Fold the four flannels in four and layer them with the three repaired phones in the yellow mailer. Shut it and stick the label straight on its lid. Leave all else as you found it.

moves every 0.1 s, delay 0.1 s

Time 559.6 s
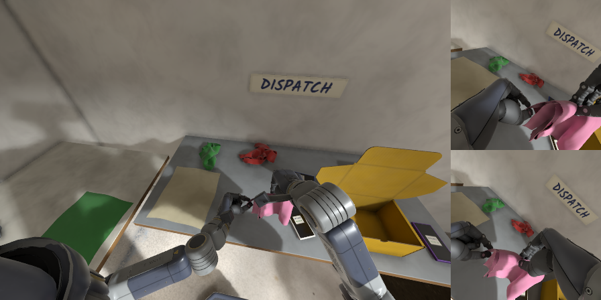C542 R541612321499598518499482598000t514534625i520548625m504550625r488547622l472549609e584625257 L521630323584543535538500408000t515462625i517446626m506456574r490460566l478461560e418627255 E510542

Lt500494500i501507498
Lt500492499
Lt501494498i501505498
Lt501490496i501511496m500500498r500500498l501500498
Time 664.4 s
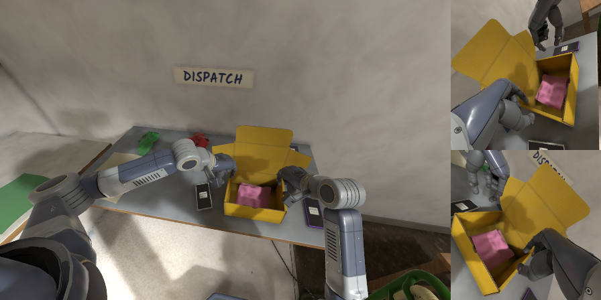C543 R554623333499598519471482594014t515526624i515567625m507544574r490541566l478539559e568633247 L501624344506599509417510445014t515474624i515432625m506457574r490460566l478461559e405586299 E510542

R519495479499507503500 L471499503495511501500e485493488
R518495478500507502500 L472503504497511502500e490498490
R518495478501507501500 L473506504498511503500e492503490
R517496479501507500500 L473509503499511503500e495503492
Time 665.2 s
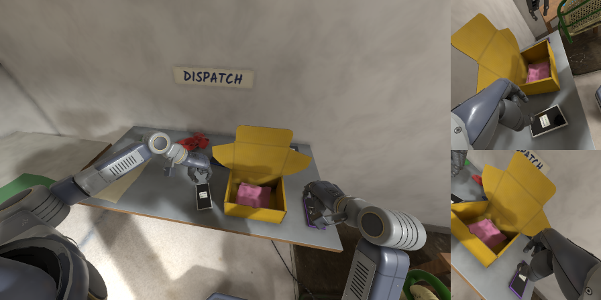C542 R570620316498598521492479597014t515526624i515567625m507544574r490541566l478539559e563636236 L477629348502600500404502472014t515474624i515432625m506457574r490460566l478461559e396585289 E510542

R507499492 L489507501500504501500
R504499495 L494504500500502501500
hold
hold
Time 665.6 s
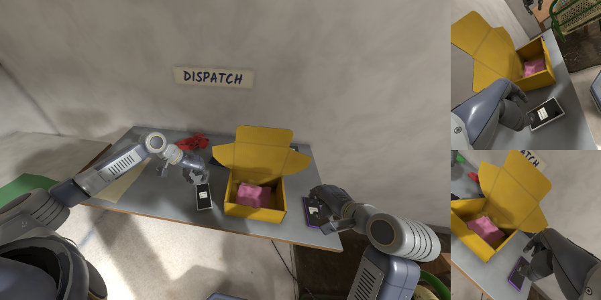C542 R572619313499598521495479598014t515526624i515567625m507544574r490541566l478539559e562636234 L472632348500600500403500478014t515474624i515432625m506457574r490460566l478461559e395587288 E510542

hold
Lt500501501i500499501m500500501
Lt500509501i500489502m499499511r500501505l501500501
Lt500522502i501479502m498490532r499499525l501502514
Lt500532499i504470499m497461547r497473550l499490538
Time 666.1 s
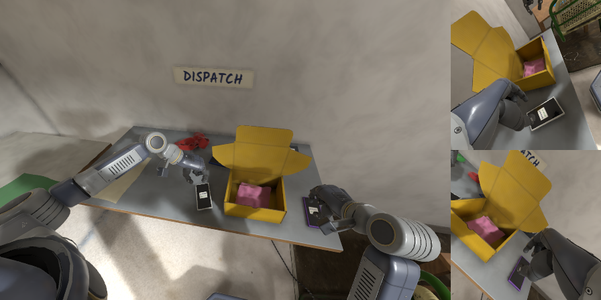C542 R572619313499598521495479598014t515526624i515567625m507544574r490541566l478539559e562636234 L473632348500600500403500478028t515482626i515422627m506456587r490462573l479462562e395587288 E510542

Lt500530497i503474497m498441538r497440550l493458547
Li505483497m499447519r499441531l492438530
Li503492498m501474502r500463508l494448508
Lm501489499r501483498l498472495
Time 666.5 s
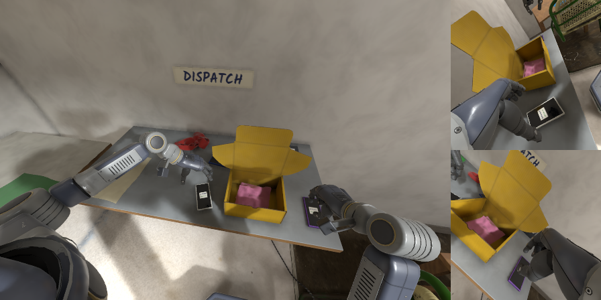C542 R572619313499598521495479598014t515526624i515567625m507544574r490541566l478539559e562636234 L473632348500600500403500478096t515511623i520396625m503399626r487405624l472415609e395587288 E510542

Lr500491498l501491496
Ll500494497
hold
hold
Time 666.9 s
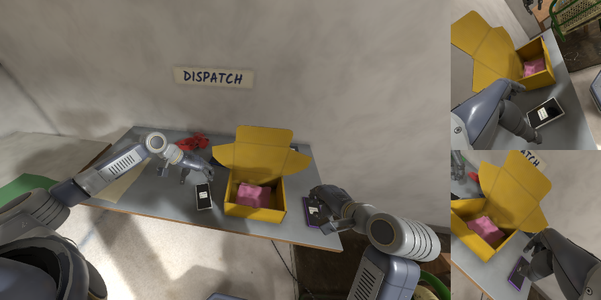C542 R572619313499598521495479598014t515526624i515567625m507544574r490541566l478539559e562636234 L473632348500600500403500478096t515512623i521395625m504393625r488394622l472399604e395587288 E510542

Ll500498499
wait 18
L502503500t500490502i500505501m500506501r500507500l500505503
L503508502500501500500i500505501r500510500l501508504
L503513503t500491501m500506500r500505500l500504502
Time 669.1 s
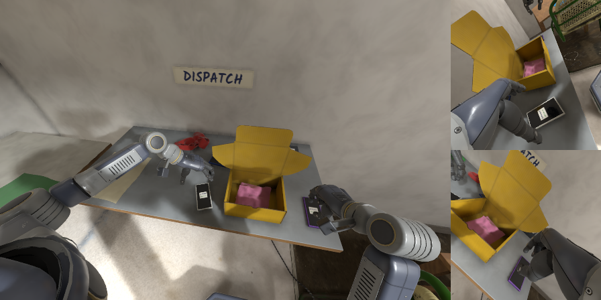C542 R572619313499598521495479598014t515526624i515567625m507544574r490541566l478539559e562636234 L473633349500600500402500478095t515508624i521400626m504396625r488397622l472398604e396588289 E510542

L504516504m500505500r500504500l500503501
L505517503m500505500r500502500e506505504
L504518503m500504500e506505504
L503518503500501500500t500494501i500495499m500501500l500501501e506507503
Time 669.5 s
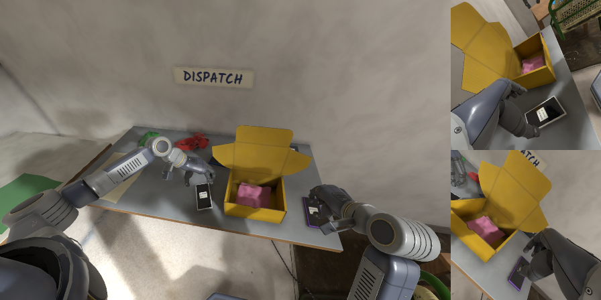C543 R572620313499598521495479598014t515526624i515567625m507544574r490541566l478539559e562636234 L474640350500600500402500478083t515501624i520405627m504402625r488403622l472402605e398590290 E510542

L503519502t500501500i501494498m500501500
L503519501t500501500i501497498
L502518501i500499499
L500518500501501500500i500498499
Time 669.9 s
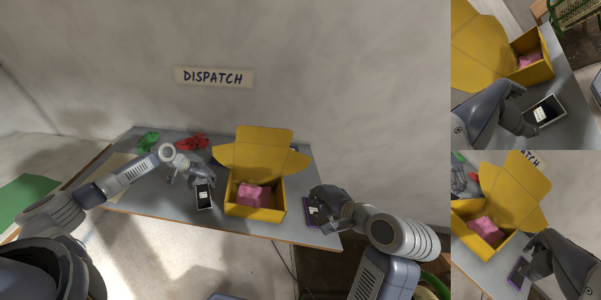C543 R572619313499598521495479598014t515526624i515567625m507544574r490541566l478539559e562636234 L476649352500600499402500479082t515501625i521404627m504404625r488404622l472403606e401594290 E510542

L500519499i500496498
L500519499
L500517499t500495500i500493498m500501500e504505500
L501514499t501485501i500499500m500504500
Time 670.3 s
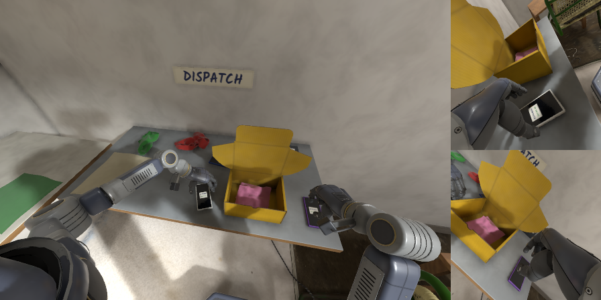C542 R572619313499598521495479598014t515526624i515567625m507544574r490541566l478539559e562636234 L476657352500600500402500480082t515501624i521405627m504404625r488404622l472403606e403598289 E510542

L501510499t501475500i500505501m500507500
Lt500505500i500496499m500499500
Li500496498
L500499499i500496498
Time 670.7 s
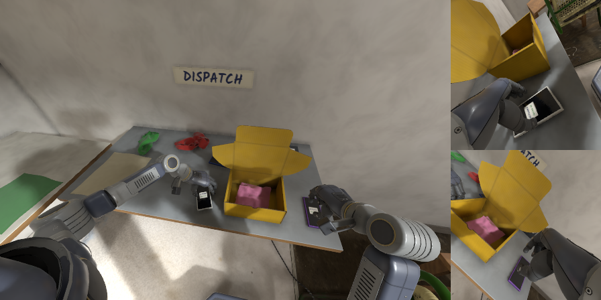C543 R572620313499598521495479598014t515526624i515567625m507544574r490541566l478539559e562636234 L476662352500600500402500480062t516484625i521406628m504409625r488404622l472403606e404599289 E510542

hold
L500500499i500503499
L499501499t500493501i500502501m500502500
L498503498t500484501i500506502m500505500
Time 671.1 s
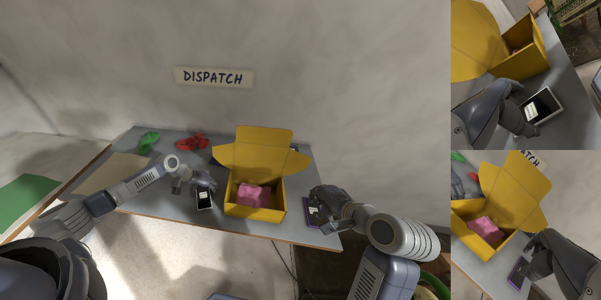C542 R572620313499598521495479598014t515526624i515567625m507544574r490541566l478539559e562636234 L476662352500600500402500480082t515501625i521404625m504405625r488404622l472403606e404600289 E510542

L498505498t501481500i500507502m500505500
L498506499t500488500i500506501
L499506499t500514499i500497498m500496500
L500505499
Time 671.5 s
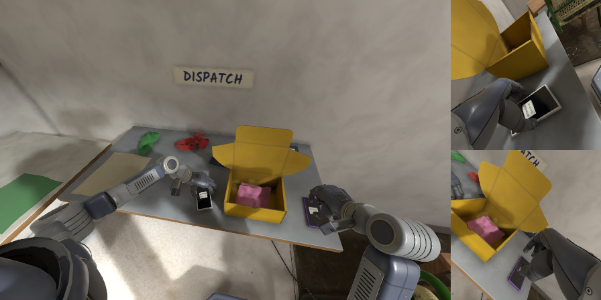C542 R572620313499598521495479598014t515526624i515567625m507544574r490541566l478539559e562636234 L475664352500600500402500480059t516484625i521410627m504409625r488404622l472403606e404601288 E510542

L501505499t500518498
L501504499t500507499
L500502499t500502499
hold
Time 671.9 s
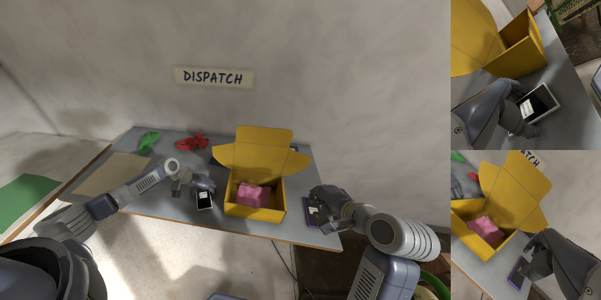C543 R572620313499598521495479598014t515526624i515567625m507544574r490541566l478539559e562636234 L475666352500600500402500480082t515502624i521405625m504405625r488404622l472403606e405602288 E510542

Lt500499500
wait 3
Lt500494500i500505500m500505500r500505500l500504502
hold
Li500505500m500505500r500505500
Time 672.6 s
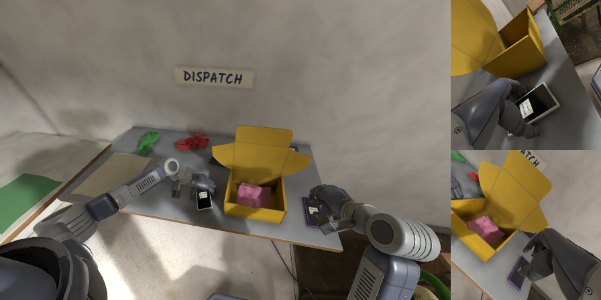C542 R572620313499598521495479598014t515526624i515567625m507544574r490541566l478539559e562636234 L475666352500600500402500480077t515499624i521407625m504407625r488406622l472405607e405602288 E510542

Lt500495500i500505500m500505500r500505500l501504501
Lt500495500i500505500m500505500r500505500
Lt500495500i500501500m500505500r500505500l500507501
Lt500499500i500499500m500505500r500505500l500507501
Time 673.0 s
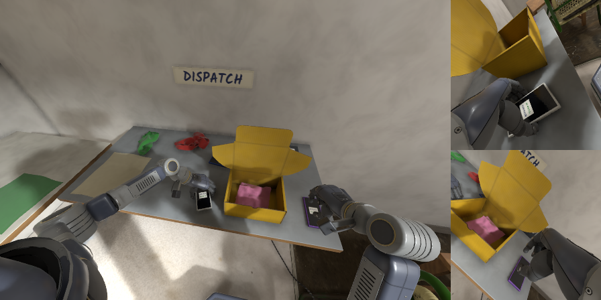C543 R572620313499598521495479598014t515526624i515567625m507544574r490541566l478539559e562636234 L475666352500600500402500480066t515494624i521413625m504413625r488412622l473410609e405602288 E510542

Lt500494500i500504500m500501500r500505500l500505500
Lt500484499i500509500m500503499
Lt501473497i500514499m500505499r500502500
Lt501472497i500513500m500507499r500503500
Lt501472496i500515499m500509499l500501500
Li500516499
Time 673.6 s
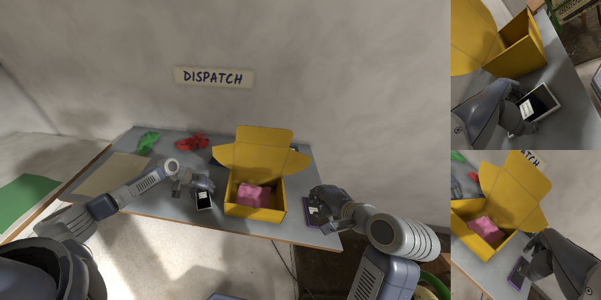C542 R572620313499598521495479598014t515526624i515567625m507544574r490541566l478539559e562636234 L475666352500600500402500480062t516491624i521414625m504414625r488415622l473417609e405602288 E510542

hold
Lt500473496l500501500
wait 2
L500497499
L500495499
L500493499
L501491499
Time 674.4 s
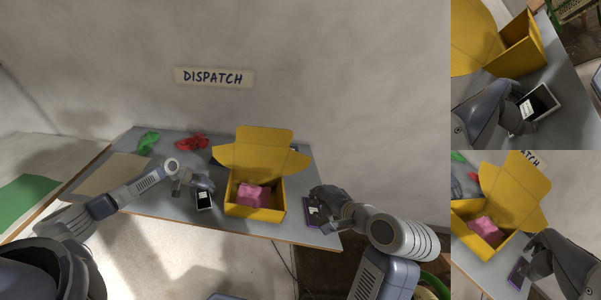C543 R572620313499598521495479598014t515526624i515567625m507544574r490541566l478539559e562636234 L475665352500600500402500480062t516491624i521414625m504414625r488415622l473418609e404601288 E510542

L501491499
L500491499
L500492499
L500493499
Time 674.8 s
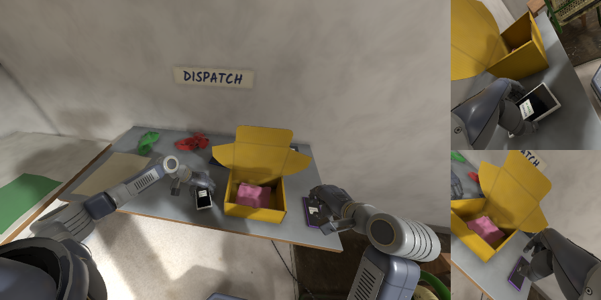C543 R572620313499598521495479598014t515526624i515567625m507544574r490541566l478539559e562636234 L475662352500600500402500480062t516491624i521414625m504414625r488415622l473418609e404600288 E510542

L500495499
Lt499473496
hold
hold
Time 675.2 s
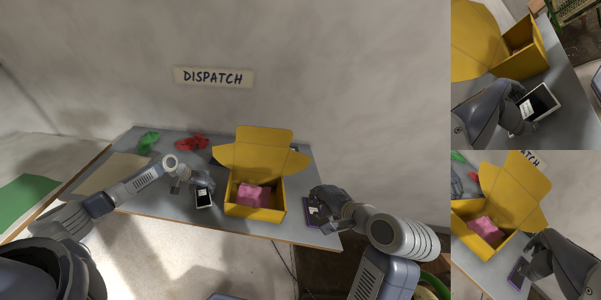C543 R572620313499598521495479598014t515526624i515567625m507544574r490541566l478539559e562636234 L475661352500600500402500480062t515491624i521414625m504414625r488415622l473418609e403600288 E510542

L501494499500499500500e498495502
L501488498500498500500e496492502
L500482497500496500500
L501478496500495500500
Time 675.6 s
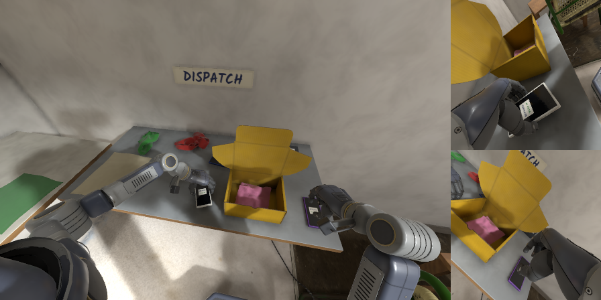C543 R572620313499598521495479598014t515526624i515567625m507544574r490541566l478539559e561636234 L475658351500600500402500478062t515491624i521414625m504414625r488415622l473418609e401597288 E510542

L502475496500495500500
L503473496500495500500
L504475497500493500500e493487502
L506478497500491500500
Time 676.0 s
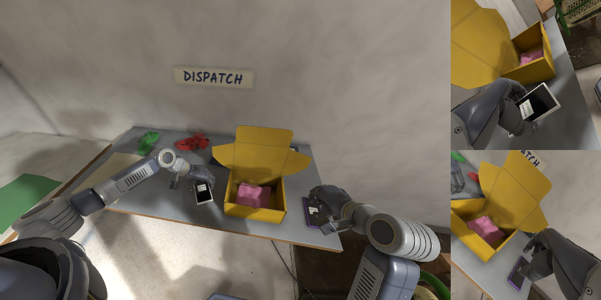C543 R572620313499598521495479598014t515526624i515567625m507544574r490541566l478539559e562636234 L476647350500600500405500470062t515491624i521414625m504414625r488415622l473418609e398593288 E510542

L511480497500489500500
L515481497500488500500
L519483496500488500500
L522484496501488500500
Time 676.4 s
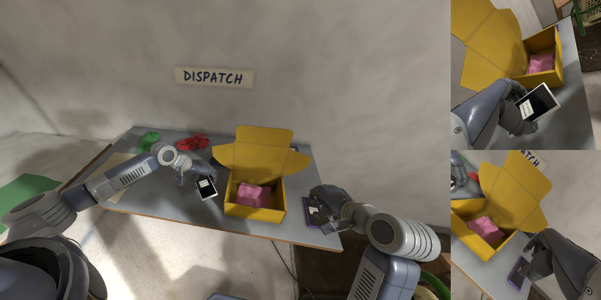C543 R572619313499598521495479598014t515526624i515567625m507544574r490541566l478539559e562636234 L480640350500600500410500456062t515491624i521414625m504414625r488415622l473418609e398589289 E510542

L524486495501488500500e508491514
L524489494500488500500e510493515
L523493495500488500500e513497515
L523496495500488500500e515501514
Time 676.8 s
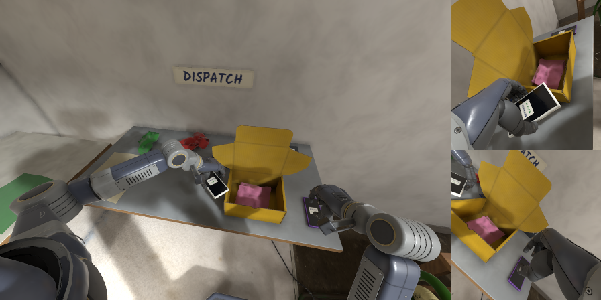C543 R572619313499598521495479598014t515526624i515567625m507544574r490541566l478539559e562636234 L491634348500600500421500439062t515491624i521414625m504414625r488415622l473418609e402586297 E510542

L523498496500487500500e517503514
L523499497500487499500e518504514
L523499497500488499500
L524499497500488500500
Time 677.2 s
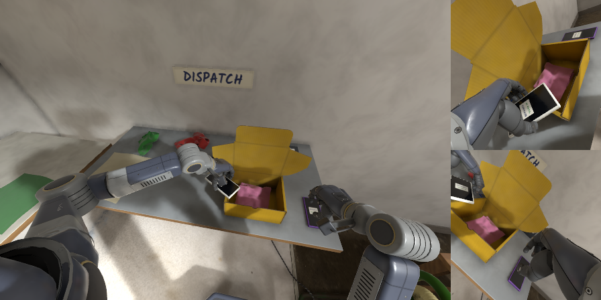C542 R572620313499598521495479598014t515526624i515567625m507544574r490541566l478539559e561636234 L500633347500600500432500427062t515491624i521414625m504414625r488415622l473418609e408587301 E510542

L524499498500488500500
L524499499500488500500
L525499499501488500500
L525499499501488500500e533499515
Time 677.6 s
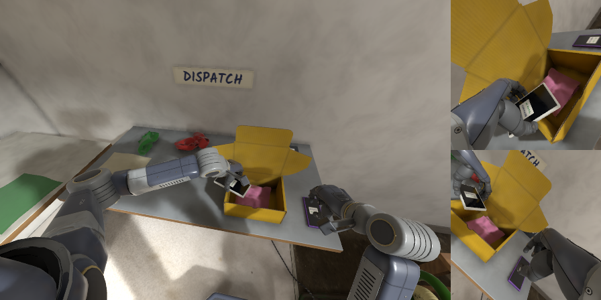C543 R572620313499598521495479598014t515526624i515567625m507544574r490541566l478539559e561636234 L510633347500600500447500415062t515491624i521414625m504414625r488415622l473418609e419590308 E510542

L525499499500488500500
L524499499500488500500
L523504499500488500500
L522509499501490500500
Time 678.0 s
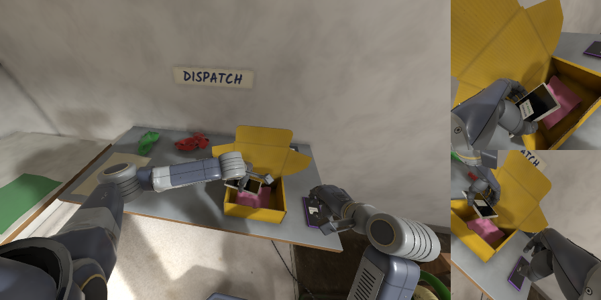C543 R572620313499598521495479598014t515526624i515567625m507544574r490541566l478539559e561636234 L523634347500600500465500406062t515491624i521414625m504414625r488415622l473418609e437590314 E510542

L520512499501491500500
L516512499500492500500
L512510499500494500500t501473496i499516499e518501501
L509507499500496500500
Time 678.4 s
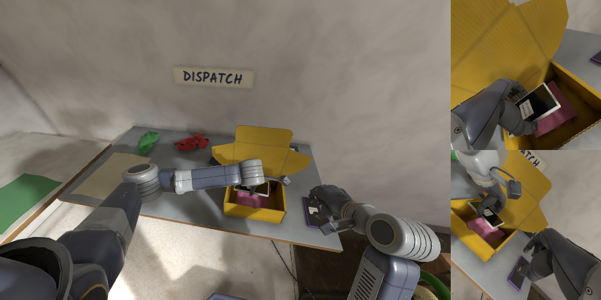C543 R572620313499598521495479598014t515526624i515567625m507544574r490541566l478539559e561636234 L530639347500600500477500403062t515491624i521414625m504414625r488415622l473418609e445592315 E510542

L504503499
hold
hold
hold
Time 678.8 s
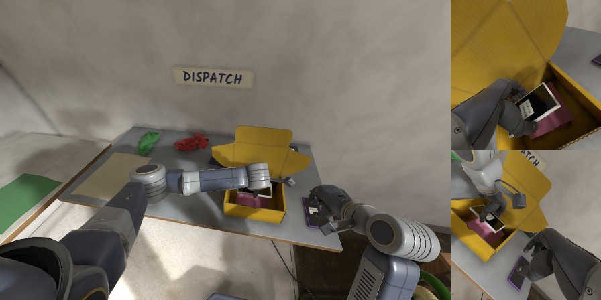C543 R572620313499598521495479598014t515526624i515567625m507544574r490541566l478539559e561636234 L533641347500600500481500402062t515491624i520414625m504414625r488415622l473418609e448593315 E510542

hold
hold
L499498500
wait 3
L500503499
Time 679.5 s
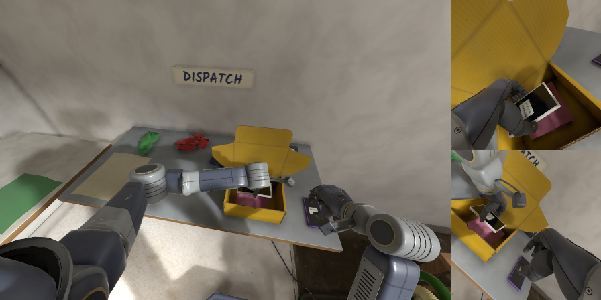C543 R572620313499598521495479598014t515526624i515567625m507544574r490541566l478539559e561636234 L532641347500600500480500402062t515491624i520414625m504414625r488415622l473418609e448593315 E510542

L500507499
L500511499
L500514499
L500516499500501500500
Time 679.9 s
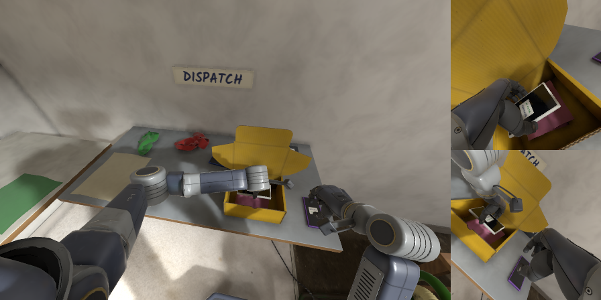C543 R572620313499598521495479598014t515526624i515567625m507544574r490541566l478539559e561636234 L533645347500600500480500402062t515491624i520414625m504414625r488415622l473418609e449594314 E510542

L500516499
L500516499e500505498
L500516500e500504498
L500516499501501500500e500505497
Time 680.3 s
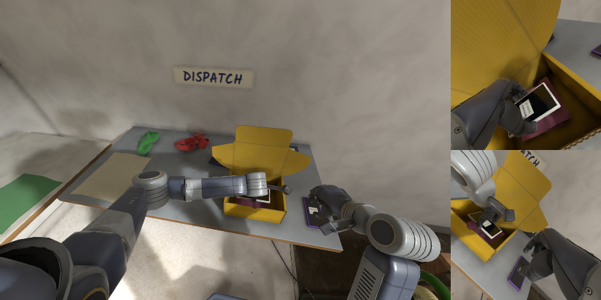C543 R572620313499598521495479598014t515526624i515567625m507544574r490541566l478539559e561636234 L533653347500600500480500402062t515491624i520414625m504414625r488415622l473418609e449597312 E510542

L500516499e501506496
L499516499e501507496
L500515499e501506497
L500512498t502472496l500501500e502504498
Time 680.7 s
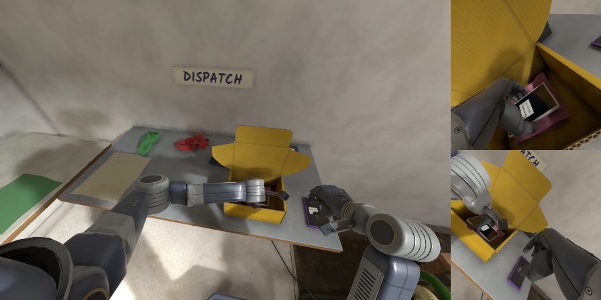C543 R572620313499598521495479598014t515526624i515567625m507544574r490541566l478539559e561636234 L533661347499600500479500402062t515491624i520414625m504414625r488415622l473418609e449600311 E510542

L500508499
L499504499
hold
hold
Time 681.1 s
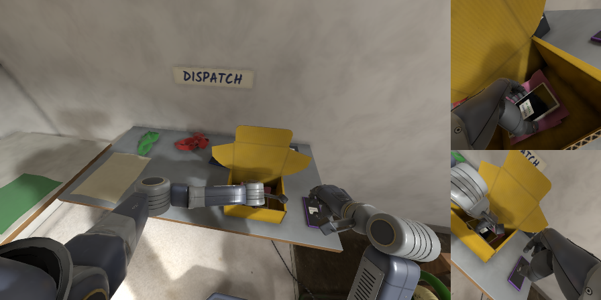C543 R572620313499598521495479598014t515526624i515567625m507544574r490541566l478539559e561636234 L533664347499600500479500402062t516491624i520414625m504414625r488415622l472419609e450601310 E510542

hold
Lt501475497i500515499m500508499r500502500l500499500
Lt500488499i501506500m500502499r500498500l501497501
Lt499502500i501497500m500496500r500494500l500490499
Lt499507500i501494500m500494500r500493500l500489499
Lt499509500i500494500m500495500r500494500
Li500496500r500497500
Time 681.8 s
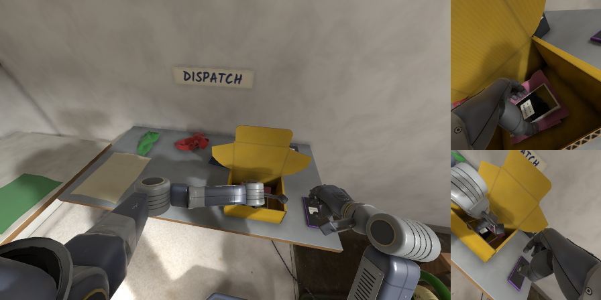C543 R572620313499598521495479598014t515526624i515567625m507544574r490541566l478539559e561636234 L533664347499600500479500402070t515495625i521410625m504409625r487409622l472408608e450601310 E510542

Lt500503500i500499500m500499500l500499500
Lt500499500l500499500
Lt500499500
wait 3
L499494499
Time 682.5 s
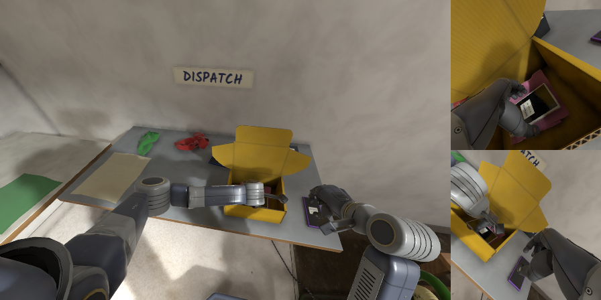C542 R572620313499598521495479598014t515526624i515567625m507544574r490541566l478539559e561636234 L533663347499600500479500402076t515499624i521407625m504407625r487407622l472407608e450601310 E510542

L499488499
L499480499
L499474499
L499468498e497487507
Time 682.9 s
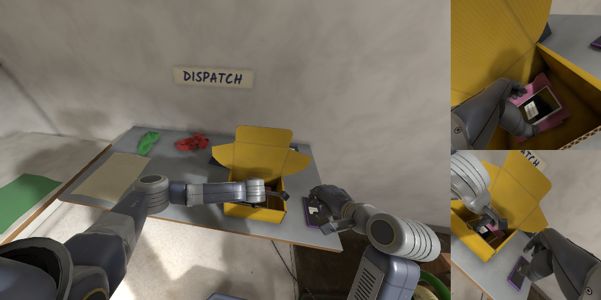C543 R572620313499598521495479598014t515526624i515567625m507544574r490541566l478539559e561636234 L533657347500600501479500402076t515499624i521407625m504407625r487407622l472407608e449600311 E510542

L498465497501501499500e495485508
L495462497502502499500e492485507
L493462496503502499500e491486506
L491467495503502500500
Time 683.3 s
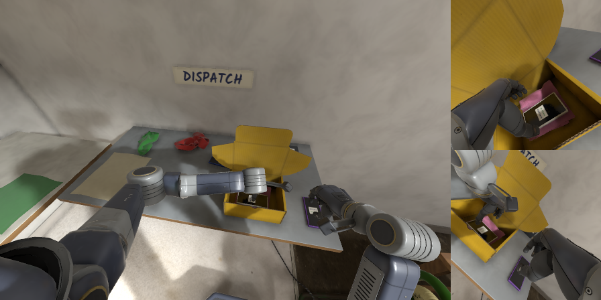C543 R572620313498598521495479598014t515526624i515567625m507544574r490541566l478539559e561636234 L532642346501600503477503403076t515499624i521407625m504407625r487407622l472407608e446594314 E510542

L488475495503502500500
L481480494503502499500
L473484492503502499500
L466486491503502499500e465497493
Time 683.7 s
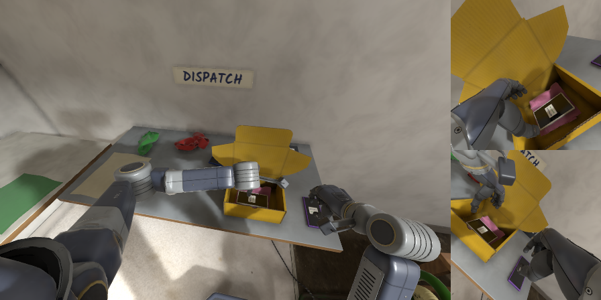C543 R572620313498598521495479598014t515526624i515567625m507544574r490541566l478539559e561636234 L523630344502600508474509404076t515499624i521407625m504407625r487407622l472407608e436591314 E510542

L461488491502502499500e460497489
L459491493502502499500e458498484
L460494495503502500500e458498481
L462496498502501500500
